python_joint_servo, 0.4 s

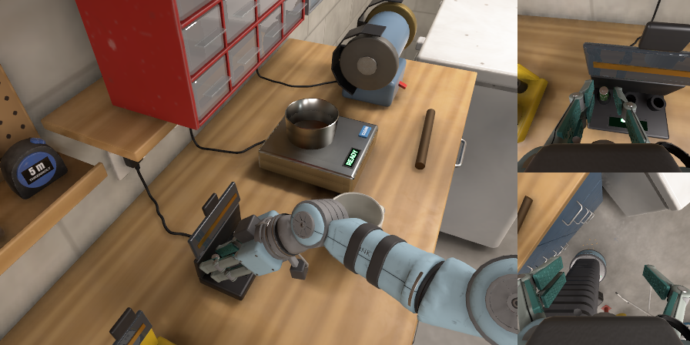R joints 70 0 45 0 -115 0, 553 -212 246, 0 0 -100, 0 -100 0, 120. L joints 9 50 59 19 -41 46, 397 679 66, 43 57 -70, 80 -61 0, 32. Torso joints 488. Camera -6 710 653, 69 -19 -70, -31 -95 -5
right.servo_j([1.216, 0.000, 0.791, 0.000, -2.008, 0.001])
right.gripper.move(0.120)
left.servo_j([0.149, 0.868, 1.029, 0.327, -0.720, 0.806])
left.gripper.move(0.032)
torso.move(0.488)

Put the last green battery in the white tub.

right.servo_j([1.217, -0.001, 0.789, 0.000, -2.008, 0.001])
left.servo_j([0.152, 0.866, 1.026, 0.324, -0.719, 0.805])
left.gripper.move(0.000)
